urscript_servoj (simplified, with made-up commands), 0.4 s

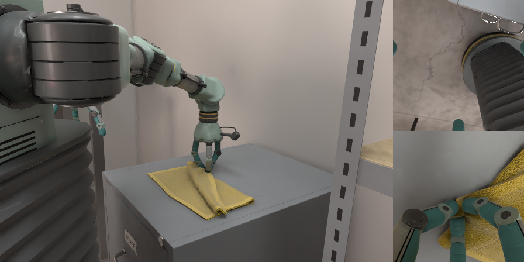R joints 90 -14 120 51 48 79 -12, 639 -271 18, 0 0 -100, -72 69 0, 9, tips 0 -8 148, 12 7 148, -13 6 147. L joints 99 24 -98 103 -115 102 -44, 474 77 160, 0 0 -100, 0 -100 0, 142, tips 0 82 147, 71 -41 147, -71 -41 147. Torso joints 259. Camera -316 -441 394, 94 20 -26, 21 -98 1
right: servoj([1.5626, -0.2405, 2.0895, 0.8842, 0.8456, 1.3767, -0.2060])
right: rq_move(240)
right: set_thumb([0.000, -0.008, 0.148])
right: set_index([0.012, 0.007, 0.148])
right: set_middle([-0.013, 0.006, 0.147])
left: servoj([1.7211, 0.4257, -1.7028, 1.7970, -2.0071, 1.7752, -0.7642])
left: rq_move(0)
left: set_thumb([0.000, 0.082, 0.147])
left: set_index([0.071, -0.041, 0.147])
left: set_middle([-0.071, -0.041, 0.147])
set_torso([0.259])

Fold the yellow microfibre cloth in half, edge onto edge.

right: servoj([1.6140, -0.2650, 2.0981, 0.9753, 0.8345, 1.4372, -0.2008])
right: rq_move(191)
right: set_thumb([0.000, 0.026, 0.123])
right: set_index([-0.027, -0.016, 0.111])
right: set_middle([0.024, -0.015, 0.113])
left: servoj([1.7218, 0.4267, -1.7023, 1.7994, -2.0072, 1.7756, -0.7628])
